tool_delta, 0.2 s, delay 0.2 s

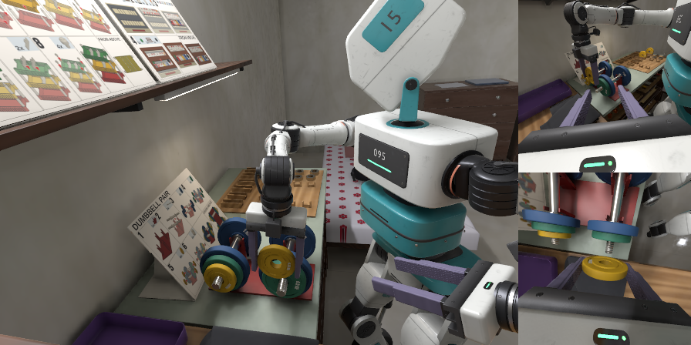R -10 501 573, -9 100 3, 97 9 -23, 93. L 202 410 428, -59 30 75, 78 0 62, 64. Base. Camera 695, -4 40 92, 99 10 0

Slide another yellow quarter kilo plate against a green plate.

R482510587501499499486 L500500500500500500500 B500500500
